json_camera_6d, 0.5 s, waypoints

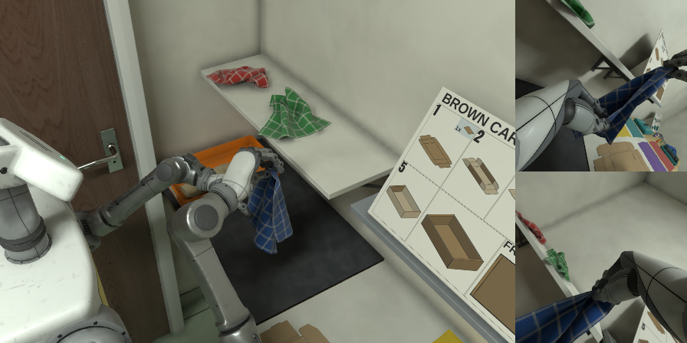R 29 -6 1108, 67 5 74, 15 -99 -7, 0, tips 17 43 136, 26 56 136, 6 54 135, -11 52 132. L -15 100 1248, 41 73 -54, -91 28 -32, 0, tips 17 -43 136, 25 -54 136, 6 -54 136, -11 -51 131. Base. Camera 1108, -1 -77 -64
{"right": {"position": [0.029, -0.006, 1.108], "rotation": [-0.726, -0.158, 0.670, 0.147, -0.986, -0.073], "gripper": 0.000, "thumb": [0.017, 0.043, 0.136], "index": [0.026, 0.056, 0.136], "middle": [0.006, 0.054, 0.135], "ring": [-0.011, 0.052, 0.132]}, "left": {"position": [-0.015, 0.100, 1.248], "rotation": [0.082, -0.623, -0.778, -0.906, 0.278, -0.318], "gripper": 0.000, "thumb": [0.017, -0.043, 0.136], "index": [0.025, -0.054, 0.136], "middle": [0.006, -0.054, 0.136], "ring": [-0.011, -0.051, 0.131]}, "base": [0.000, 0.000, 0.000]}

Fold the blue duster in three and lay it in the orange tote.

{"right": {"position": [0.048, 0.030, 1.095], "rotation": [-0.720, -0.192, 0.667, 0.209, -0.976, -0.055], "gripper": 0.000, "thumb": [0.020, 0.063, 0.129], "index": [0.022, 0.043, 0.132], "middle": [0.007, 0.050, 0.133], "ring": [-0.011, 0.052, 0.132]}, "left": {"position": [-0.011, 0.101, 1.248], "rotation": [0.154, -0.461, -0.874, -0.854, 0.383, -0.353], "gripper": 0.000, "thumb": [0.020, -0.062, 0.129], "index": [0.023, -0.044, 0.132], "middle": [0.006, -0.047, 0.133], "ring": [-0.011, -0.052, 0.131]}, "base": [0.000, 0.000, 0.000]}
